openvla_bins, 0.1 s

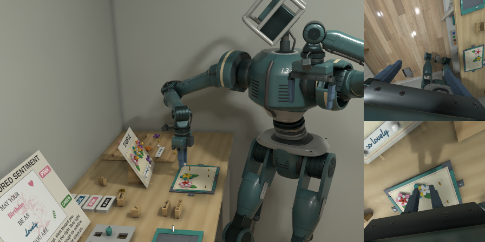R 4 167 1740, 3 94 34, 37 -33 87, 26. L 388 -58 1295, 4 94 33, -76 -18 62, 110. Base. Camera 790, -4 -94 -33

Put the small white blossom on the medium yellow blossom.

131 134 125 128 126 127 51 128 128 128 128 128 128 255 128 128 128
